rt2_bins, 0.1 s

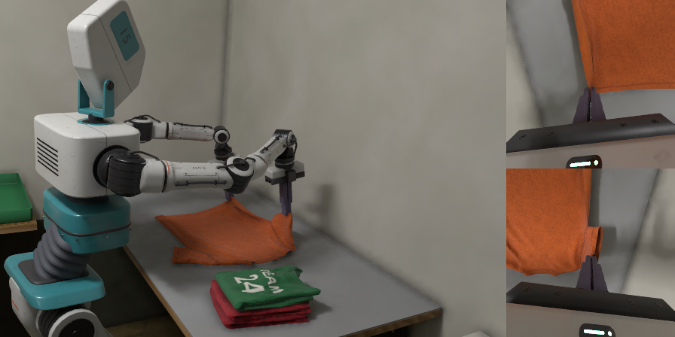R 670 -181 120, 15 -2 -99, 97 -16 16, 2. L 690 168 62, 21 -4 -98, -97 11 -21, 4. Base. Camera -509 -1384 725, 62 74 -27, 78 -63 8

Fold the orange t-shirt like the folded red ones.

0 124 129 130 128 128 128 254 126 129 129 128 128 128 245 128 128 128
